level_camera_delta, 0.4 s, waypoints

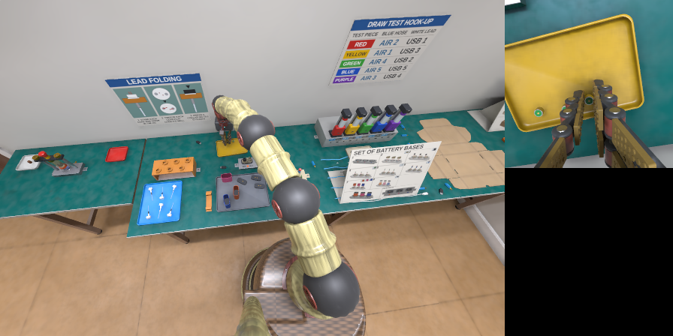R -146 892 709, 0 100 0, -100 0 1, 10. Base. Camera 929, 0 86 51, 100 0 0

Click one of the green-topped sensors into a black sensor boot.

R530437460500543500490 B500500500
